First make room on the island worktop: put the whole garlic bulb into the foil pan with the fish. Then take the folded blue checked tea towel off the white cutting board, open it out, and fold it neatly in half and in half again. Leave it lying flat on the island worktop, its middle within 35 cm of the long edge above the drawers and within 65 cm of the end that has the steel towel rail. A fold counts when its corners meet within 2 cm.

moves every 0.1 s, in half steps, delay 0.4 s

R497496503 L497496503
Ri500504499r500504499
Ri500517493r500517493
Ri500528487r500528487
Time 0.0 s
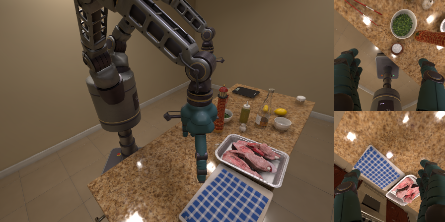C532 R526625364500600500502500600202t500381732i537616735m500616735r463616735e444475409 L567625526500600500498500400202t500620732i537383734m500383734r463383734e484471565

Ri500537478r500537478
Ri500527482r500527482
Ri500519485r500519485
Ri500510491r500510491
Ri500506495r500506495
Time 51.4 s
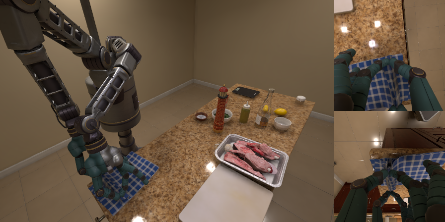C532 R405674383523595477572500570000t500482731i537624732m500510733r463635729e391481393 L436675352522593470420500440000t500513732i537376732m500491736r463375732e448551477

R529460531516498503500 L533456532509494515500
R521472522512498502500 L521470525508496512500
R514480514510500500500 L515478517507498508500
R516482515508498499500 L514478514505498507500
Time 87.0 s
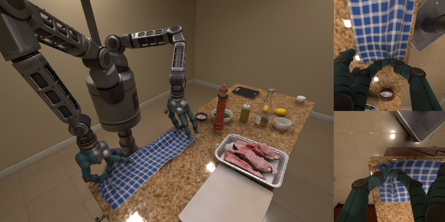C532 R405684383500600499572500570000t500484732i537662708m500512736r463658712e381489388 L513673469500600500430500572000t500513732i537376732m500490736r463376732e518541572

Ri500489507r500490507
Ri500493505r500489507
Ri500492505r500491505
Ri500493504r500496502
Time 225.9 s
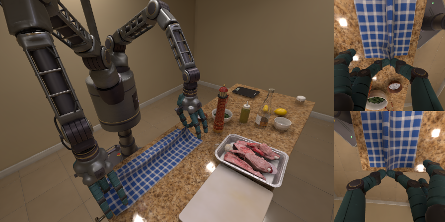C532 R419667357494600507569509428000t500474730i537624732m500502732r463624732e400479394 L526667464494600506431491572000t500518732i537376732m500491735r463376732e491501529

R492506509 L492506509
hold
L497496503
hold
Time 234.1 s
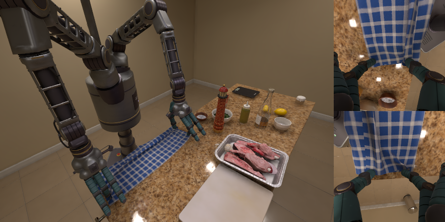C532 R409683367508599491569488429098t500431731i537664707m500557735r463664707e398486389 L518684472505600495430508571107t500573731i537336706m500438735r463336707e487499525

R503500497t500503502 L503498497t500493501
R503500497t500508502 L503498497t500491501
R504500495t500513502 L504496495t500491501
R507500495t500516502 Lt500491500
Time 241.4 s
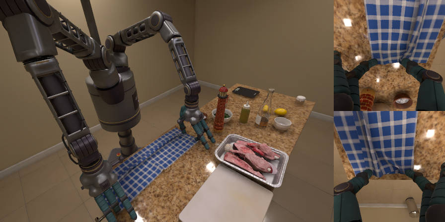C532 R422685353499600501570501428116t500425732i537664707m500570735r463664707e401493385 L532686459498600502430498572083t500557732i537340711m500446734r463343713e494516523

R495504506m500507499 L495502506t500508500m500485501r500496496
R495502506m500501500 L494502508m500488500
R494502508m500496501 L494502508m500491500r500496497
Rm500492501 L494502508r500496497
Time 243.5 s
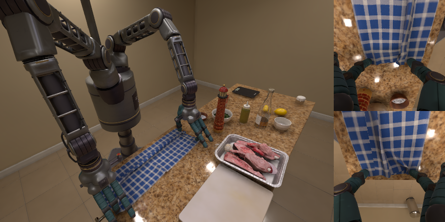C532 R419685356499600501570501428144t500412732i537664707m500584734r463664707e401492385 L529685462499600501430499572123t500578732i537336706m500426734r463341711e494512525

R499468502m500489500 L497474503t500490500m500512500
R501462498t500508500m500488500 L499466502t500488500m500505500
R503472497t500505500m500488500 L501468498t500490500m500505500
R506486492500500500500t500506500m500495500 L502478494t500498500i500501501m500506500r500494495
R508494493t500508500m500495500 L502488491500500500500t500499500i500501500m500501500r500493494
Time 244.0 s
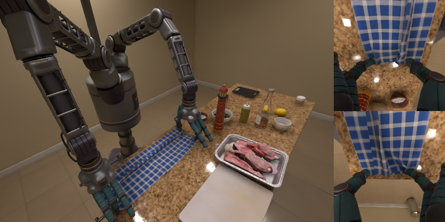C532 R419683356498600502569503428129t500418732i537664707m500575735r463664707e401491386 L528685463498600502430497572109t500572732i537336706m500435734r463342712e494512525

R508496493t500508500 L502494491t500499500m500502500
R504496495t500499500m500498500 L501496496498500499500t500491499i500505504m500511498r500500499
R503496497498500499500t500505500i500496503m500489499r500496503 L501496498t500497500i500498499m500501500r500499499
R503496497t500503500i500501500m500499500r500500499 L501494498t500498500i500498499
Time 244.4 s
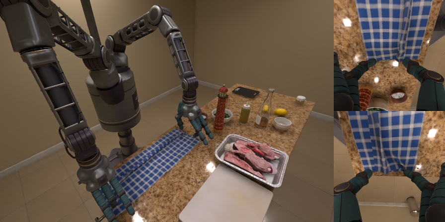C532 R420678355497600502570504428109t500426732i537664707m500563735r463664707e400487388 L529679462498600502430497572090t500561732i537336706m500443734r463342712e493509526

R505496497t500504500i500501499r500501499 L501496496m500494501
R505496497t500505499 L501496496
R504496495t500504500 L501496496498500499500
R503496497498500499500 L501496496
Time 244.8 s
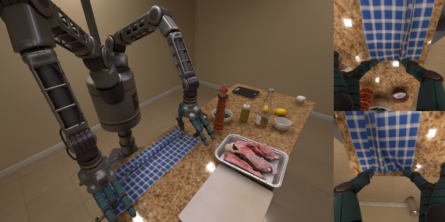C532 R422678353498600503570504428100t500430732i537663707m500559735r463663707e400488388 L530679460498600501430498572079t500557731i537338708m500450733r463338709e493509526

R503496497 L498496499
R503496497t500501500
L499496502
R500496500
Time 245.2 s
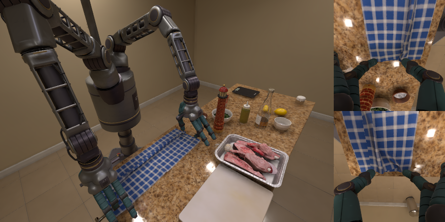C532 R423678352498600502570503428095t500436732i537664707m500559735r463664706e401488387 L531678459499600501430498572085t500558732i537336707m500445734r463336706e493510525

hold
hold
R495504503 L496504505
R495512503 L498512506
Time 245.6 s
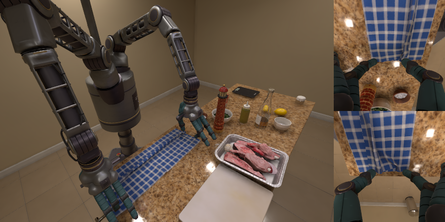C532 R424678351498600502570502428094t500437732i537664707m500559735r463664706e401488387 L531678458499600501430499572085t500558732i537336707m500445734r463336706e493510525

R495520503 L498520506
R497522503 L500522503498500499500
R499520502 L500520503
R500514500 L499516502
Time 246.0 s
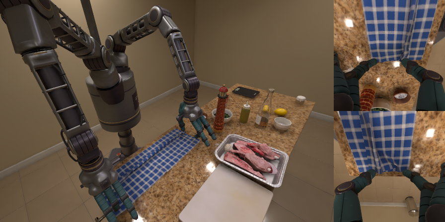C532 R424679351498600502570503428094t500437732i537664707m500559735r463664706e401488387 L531679458499600501430499572085t500558732i537336707m500445734r463336706e493510525

R500510500 L499512502
R499510502m500501500 L499510502
R497510503500500500500
Rm500503501 L499504502
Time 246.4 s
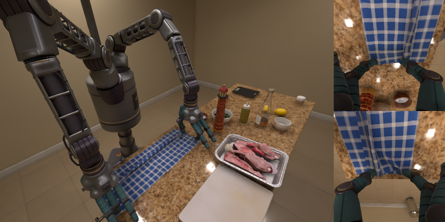C532 R424684351498600502570502428094t500437732i537664707m500559735r463664706e402492385 L531684459499600500430499572085t500558732i537336707m500445734r463336707e494513524

Rm500504501 Lm500499501
Lt500501501
Rt500498500m500507502 L497504503t500504501m500496501
R495506506t500491500m500514502 L495504506t500510501m500488501
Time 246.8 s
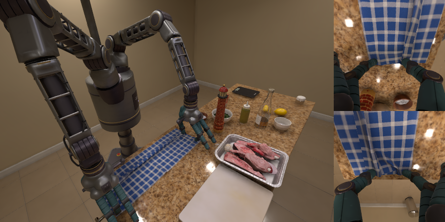C532 R424685351499600500570501428092t500438732i537664707m500558734r463664706e403494384 L531686458499600500430499572085t500558732i537336707m500445734r463336707e494515523

R491506511t500484500m500522502 L492504509t500518500m500480500
R491506511t500476499m500530500 L491504511t500525499m500473500
R492506509t500477499m500531500 L492504509t500526498m500473499
R497508507t500482499m500525499 L492502507t500520498m500478499
R497506507t500489499 L493502505t500507499m500487499
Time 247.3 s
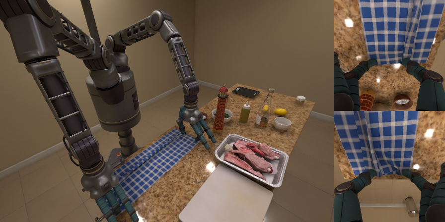C532 R423685351499600500570501428099t500434732i537664707m500561734r463664706e402493384 L531686459499600500430499572091t500561732i537336707m500442734r463336707e494515523

R495504509t500502500m500506500 L493500505t500493501i500501501m500504501r500501501
R494504508t500515501i500496504m500488502r500495504 L494498508t500483501i500506505m500519501r500504504
R494504508t500524501i500491508m500473502r500490508 L494500508t500477501i500510508m500532500r500508507
R492504509t500529500i500490508m500460500r500490508 L491500508t500475500i500510508m500538498r500512510
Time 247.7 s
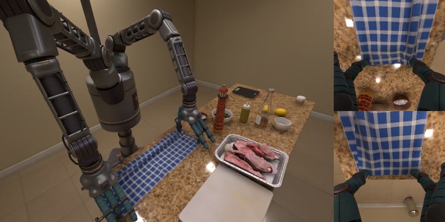C532 R422685352500600500570500428151t500410731i537664707m500590734r463664706e402493384 L530686460500600500430500572145t500588731i537336707m500415734r463336707e493514524

R491506511t500523499i500490508m500465499r500490508 L491502508i500510508m500526498r500513510
R491508511t500515499i500490508r500490507 L493502505502500501500t500488499i500510507m500511499r500510507
R494508508t500510499i500490507m500491499r500489507 L495502503t500485499i500511507m500507500r500506504
R495506506t500515499i500489507m500491500r500489507 L495500503i500511507m500504500r500501501
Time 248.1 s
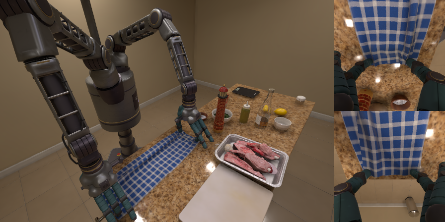C532 R422685353500600500570500428128t500424732i537658712m500580735r463658712e402493385 L529686461500600500430500572108t500571732i537343713m500435734r463342713e493513524

Ri500489507m500495500r500489507 Lt500492500i500511507m500502501
Rt500509500i500489506m500497501r500489506 Lt500495500i500511506m500501501r500495497
Rt500505500i500491505m500499501r500489506 Li500507504m500500502r500493495
Rt500503501i500497501r500495503 Li500498499m500499501r500492494
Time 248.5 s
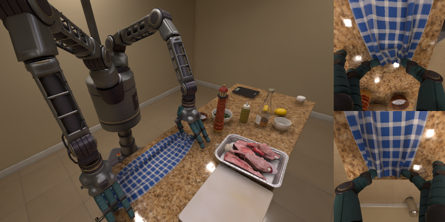C532 R421685354499600500570501428084t500442731i537646721m500554733r463645721e402492385 L528686462499600501430499572072t500554731i537356721m500454732r463361726e493513524

Ri500504498m500500502r500504498 Lt500499501i500490494m500499501r500491493
Ri500510494r500512494 Li500487492
R496506505i500512492m500500501r500514492 Li500487491r500497497
Ri500512492r500513492 Li500489493r500497498
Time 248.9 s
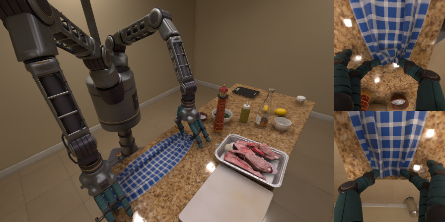C532 R421685354499600501570501428071t500452731i537633728m500551733r463632728e402492385 L528686462499600500430499572064t500548731i537367728m500456733r463356723e493512524

Rt500497501i500510494m500503501r500509494 Lt500503501i500492494m500495502r500497498
Rt500483502i500511492m500515502r500511492 Lt500519502i500491494m500480503r500493495
Rt500466501i500513490m500528501r500514489 Lt500536501i500490492m500464502r500491492
Rt500463500i500512490m500531501r500513489 Lt500538499i500490492m500460500r500491492
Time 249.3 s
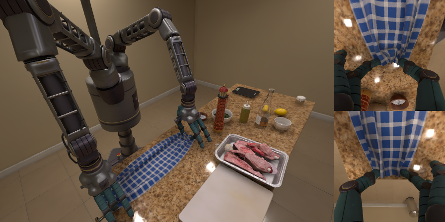C532 R420685354499600501570501428070t500453731i537644722m500551733r463644722e402492385 L528686462499600500430499572064t500547732i537352719m500455733r463349717e493512524

Rt500467498m500530500 Lt500534497m500464498
Rt500476497m500523500 Lt500525496i500495495m500475497
Rt500484498m500518500 Lt500517497i500498498m500484498
Rt500490498 Lt500511498
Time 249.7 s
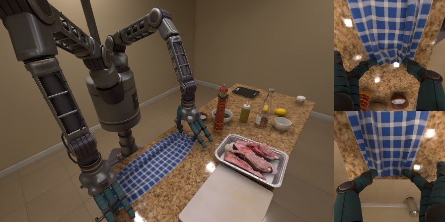C532 R420685354499600501570501428103t500434733i537659711m500565734r463658711e402492385 L528685462500600500430500572106t500569734i537340711m500435736r463341711e493512524

Rt500496499 Lt500501500i500496496m500496500
Rt500500499m500502500 Lt500493502i500496496m500501501
Rt500509502i500499501m500498501r500498502 Lt500491502m500504501
Rt500511502i500497503m500496501r500497503 Lt500497502i500497497m500502501
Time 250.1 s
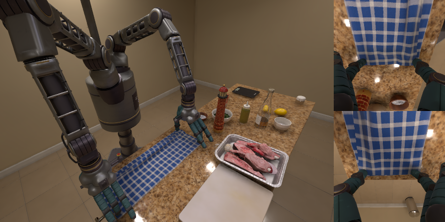C532 R420685354500600500570500428157t500405731i537664707m500591734r463664706e402492385 L528686462499600500430499572166t500598730i537339709m500404733r463336707e493512524

Ri500496503m500495501r500496504 Lt500500501i500498498m500505501r500502502
Ri500497502r500496503 Li500499499r500503503
Rr500497503 Lm500505501r500504504
Ri500499501 Li500498498
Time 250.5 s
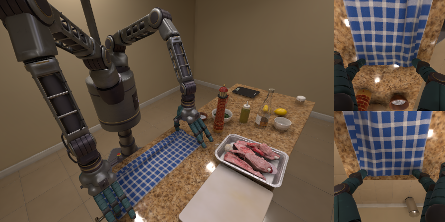C532 R420685354500600500570500428158t500407730i537664707m500593734r463663707e402492385 L528686462499600500430500572162t500593731i537339710m500403733r463336707e493512524

Rr500499501 Li500498498r500501500
R498500506r500501499 L497494503m500503501
R498490506 L497484503
R499470504r500500499e489490507 L496466502
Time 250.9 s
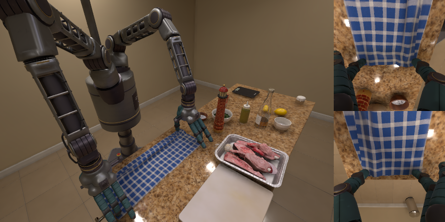C532 R420685354500600500570500428152t500413732i537660710m500592733r463660710e402492385 L528686462499600500430499572161t500594732i537341712m500405734r463339710e493512524

R499448504r500499501 L497446500t500499500
R511442519503500500500r500498501 L490440497499500502500r500493494
R532454546505500497500t500498500i500506495m500497500r500505496 L477454487496500505500t500496500i500492493m500505500r500489491
R551474567508500493500t500503500m500492500 L466474478495500506500t500496500
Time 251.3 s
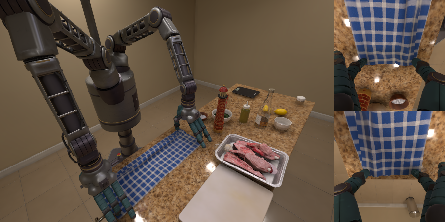C532 R420684354499600501570501428147t500414732i537659711m500590734r463660710e402492385 L528685462499600500430499572159t500594732i537344713m500408734r463346716e493511524

R561488577509500492500t500509500m500488500 L464490471494500508500t500496500m500505500
R564496580509500492500t500510500m500487500 L461496469492500509500m500505500
R564498583508500491500m500488500 L461498471492500509500t500498500m500505500
R544498561t500505500m500488500 L473498483495500506500t500498500
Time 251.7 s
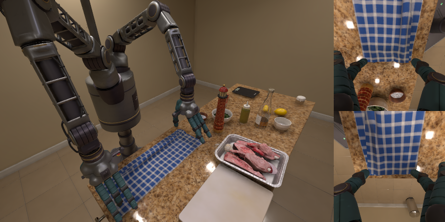C532 R425674360500600503569502428145t500414732i537662708m500587734r463661709e400484390 L525674460498600498430500572154t500593732i537341711m500410735r463342712e491504528

R516498528t500504500m500495500 L487496494t500497500
R501498506504500498500t500506500m500495500 Lt500496500
Rt500496500m500499500 Lt500500501i500501501m500502500r500499499
Rt500497500i500498502m500496500r500499501 Lt500501500i500500499m500501500r500498498
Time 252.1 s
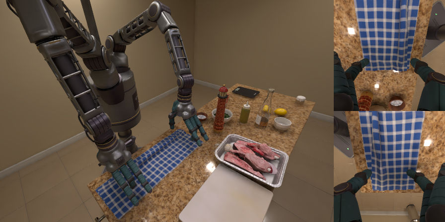C532 R439674377506600507569501428121t500423732i537665706m500572734r463664707e405481393 L517674453492599494430499572145t500590732i537336707m500416734r463338709e492504528

Rt500503500i500499500m500499500r500500499 Lt500499500i500501500m500502500
R500496503t500505500 Lt500497500i500498498m500499500r500497497
Li500496496r500496496
Rt500505500r500504496 Li500496496m500499500
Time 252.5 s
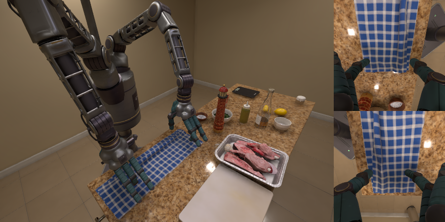C532 R440674378506599508569502428114t500425732i537665706m500567734r463664707e405481393 L516674452492599494430499572142t500588732i537336707m500418734r463338709e492505528

R502496507t500501500i500506495m500499500r500505495 L494496501i500494494
R509496515i500505495r500505496 L490496497499500502500i500496496
R522496533503500497500t500501500i500507494r500506494 L483496489497500503500i500496496
R537498550504500495500t500502500m500501500r500504496 L475498483495500503500i500496496
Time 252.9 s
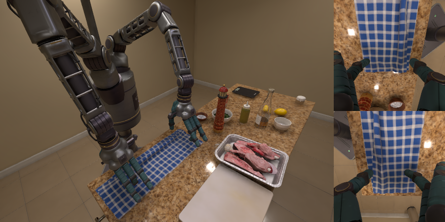C532 R440674378506599509569502428110t500428732i537657713m500566734r463658712e405481392 L516674453491599493430499572140t500586732i537341711m500417734r463339710e492505529

R548498564505500494500r500506494 L466500475493500505500i500496496
R561498577508498491500r500506494 L460500473491500508500i500491492
R564498583508498491500r500507494 L457500471491500508500i500491492
R566498584509500489500 L457500468491500508500
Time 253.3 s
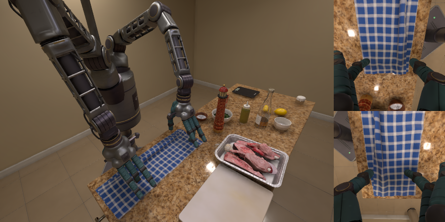C532 R443674383508599510569502428108t500429732i537663707m500565734r463659712e406481393 L514674451490599492430499572140t500586732i537344714m500417734r463339710e493505529

R561502574508500491500r500506494 L461504471492500509500i500494494
R546512560508500493500r500504496 L469510478494500508500i500494494
R529520541507500495500r500503497 L480516487493500505500
R511522519r500506494 L490520497
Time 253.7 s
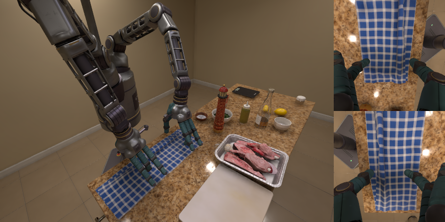C532 R457674399514598514570501428107t500431732i537664707m500566734r463659711e412482393 L506674444485598487430499572140t500586732i537341711m500417734r463339710e494507529

R499516504 L496514502
hold
Rr500504496
Rr500504496
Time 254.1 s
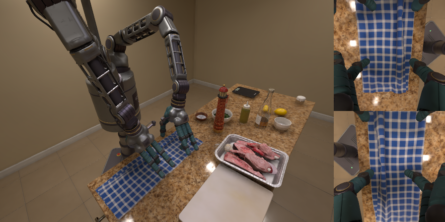C532 R466677410517597518570501428107t500431732i537664707m500566734r463660711e419485392 L500678439481597483431499572140t500586732i537341711m500417734r463339710e495511528

Rm500499500
R502502501t500505500m500495500 L497504503
R507510498498500499500 L497512503
R513514490t500501500m500499500 L499520502
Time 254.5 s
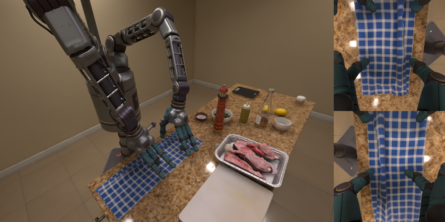C532 R466679410518597519570501428107t500431732i537664707m500566734r463659711e419488390 L500679439481597482430499572140t500586732i537341711m500417734r463339710e496513528

R519510482498500499500t500501500i500499501m500499500r500504496 L499524502498500499500
R523502478498500499500t500502500i500500499m500499500r500506495 L497524503
R523496478t500501500i500499501m500498500r500505495 L497516503
R523496478i500499501r500504496 L497508503
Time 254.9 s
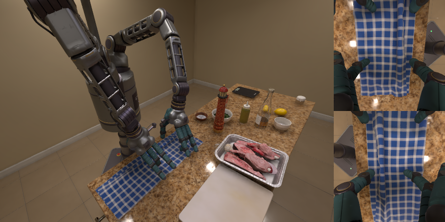C532 R467681409518597519570501428100t500434732i537664707m500562734r463658712e420489389 L500681439481597482430499572140t500586732i537341711m500417734r463339710e496514528

R523500478t500501500i500501499r500502498
R519506482i500503497m500500501
R513510487500500500500m500501500r500504496
R506512492502500501500r500506494
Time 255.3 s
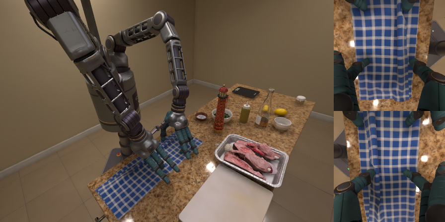C532 R472682404518597518570500428098t500435732i537661710m500561734r463659711e421492388 L501686439481596481430500572139t500586732i537341711m500418734r463339710e497517527

R504512495 Lm500498501
R501508498500500500500r500504497
Rm500502501
Rt500501500r500504496
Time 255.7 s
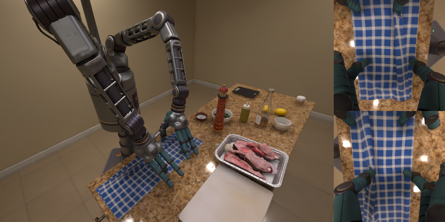C532 R476684400518597519570501428098t500435732i537663707m500561735r463656714e422495386 L501686439481596481430500572139t500586732i537341711m500418734r463339710e497517527

Rm500503502r500506494 Lm500498500
Rm500504502r500506494 Lt500500499
R497506503t500495500m500511502r500504496
R493508505502498501500t500488500m500519502r500504497
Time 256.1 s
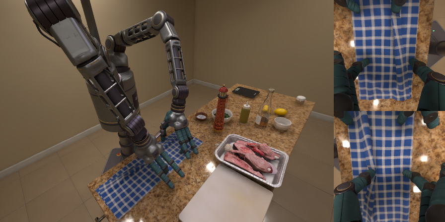C532 R477685400518597519570501429096t500435732i537664707m500559733r463657713e422496385 L500686439482596481430501572139t500585732i537341711m500418735r463339710e497517527

R491508508t500480500m500528501 Lm500497500
R491506508503498503500t500473499m500536500r500505496
R493508505503496503500t500473498m500544498r500506494
R495508503t500486499m500538496r500506494 Lt500501501
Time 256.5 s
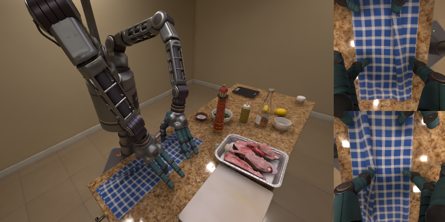C532 R477685400518597519570501429097t500434732i537664707m500560734r463655715e422496386 L500686439482596481430501572139t500585731i537341711m500418735r463339710e497517527

R495506503t500497500m500527495r500506494
R493502505502498504500t500503501m500513497r500504496
R492500504502496504500t500503501m500505499
R492500504t500510501i500498501m500494503r500506495
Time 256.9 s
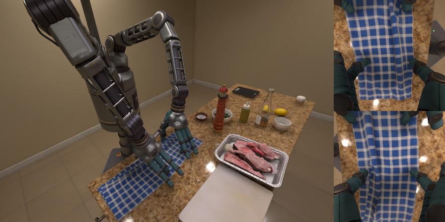C532 R475685401518596519572500430160t500406731i537664707m500594734r463658712e422496385 L500686439482596481430501572139t500585731i537341711m500418735r463339710e497517527

R492500504500496500500i500497503m500488504r500506494
R491500505i500496503m500487504r500506495 Lm500497500
R491502505i500497503m500488503r500502498
R489504507i500497502r500498502
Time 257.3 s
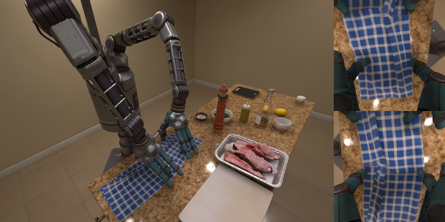C532 R474686402516597520573502431176t500406731i537664707m500611731r463655714e422497385 L501686439482596481430501572140t500586732i537341711m500418735r463339710e497517527

R489504507i500499501r500498502 L496496505t500499500
R489504507 L496484505
R491504508 L499472504t500499500
R490504510 L502460504t500500499m500501500
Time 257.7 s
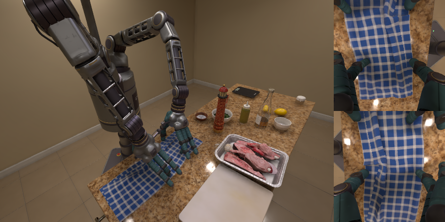C532 R473685402516597520574502432165t500413732i537660710m500606733r463662709e421496385 L501686439482596481430501572140t500586732i537341711m500417734r463339710e497517527

R490504510 L503460505t500501500m500502500
R490504510 L502466507t500501500
L501476506
R492504507
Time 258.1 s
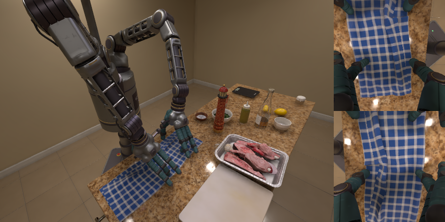C532 R472685403516597520574502432161t500416732i537659711m500605733r463660710e421496385 L501682439481597482430500572142t500585732i537341711m500415735r463339710e497515528

hold
hold
hold
hold
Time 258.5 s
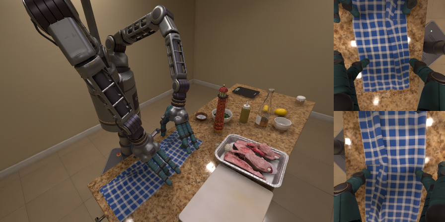C532 R472685403516597520574502432159t500418732i537659711m500604733r463660710e421496386 L501676440481597482430500572141t500586732i537341711m500417735r463339710e496510530

Rt500502500i500499501m500487503 Le506512502
Rt500510500i500494505m500475504r500497502 Le514518511
Rt500518500i500490508m500463504r500493506 Le521524519
Rt500520500i500490508m500461504r500490508 L499498504e524528522
Rt500514500i500490507m500470503r500490508 Le525532523
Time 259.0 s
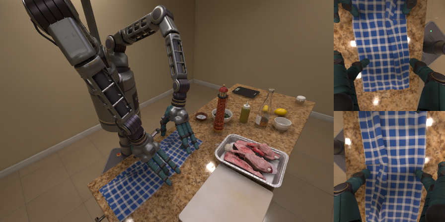C532 R472685403516597520574502432159t500417732i537659711m500604733r463660710e421496386 L501677440481597482430500572141t500586732i537341711m500417735r463339710e496510530

R495506506t500510500i500490507m500478501r500490508 L500496503500500500500t500497500i500495495m500503500r500497497e522528523
R492498507t500510499i500492505m500478499r500493505 L502492501t500491500m500509500e514520514
R491484505t500513498i500492505m500477498 L500486503t500488500m500512500e507506508
R492460501505498504500t500523496m500471495r500496502 L502476504m500512500e501494506
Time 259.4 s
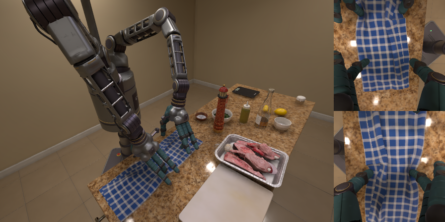C532 R472685403518597519574500433122t500431732i537649719m500581736r463652717e421495386 L501677440481597482431500572141t500586732i537341711m500417735r463339710e499513534

R488442493502494501500t500526496i500494503m500476494r500498501 L507470503501496498500t500493500m500512500e497490503
R470448483496484499500t500493501i500521485m500505500r500516487 L518472494503488497500t500495500m500512500e492492491
R456466472491474498500t500482502m500516502 L528480484504480495500t500495500m500505500e486496473
R456482472493474499500r500516487 L528488481505480497500t500493500m500505500e484500469
